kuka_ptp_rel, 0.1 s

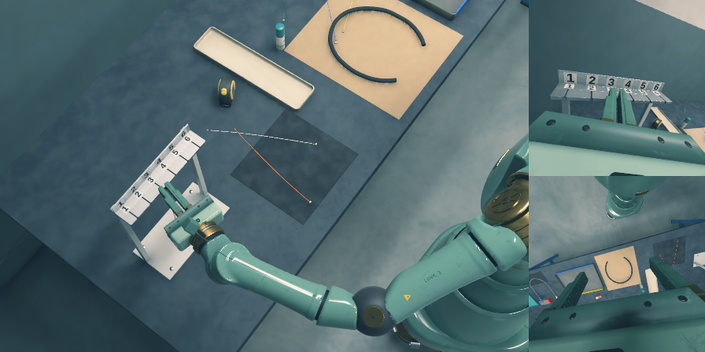R joints 140 37 -88 102 -99 141 -161, 311 -155 579, 0 0 -100, 0 100 0, 110. L joints 39 63 -22 61 149 -32 110, 626 579 362, 98 -19 -4, -19 -98 -1, 5. Torso joints 445. Base. Camera 68 843 1644, 30 -29 -91, -76 -64 -4

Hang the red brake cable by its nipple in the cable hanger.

L: PTP_REL {A1 0.76, A2 -0.32, A3 -0.39, A4 -0.61, A5 -0.27, A6 -0.28, A7 0.14}
L: GRIP(0.0)
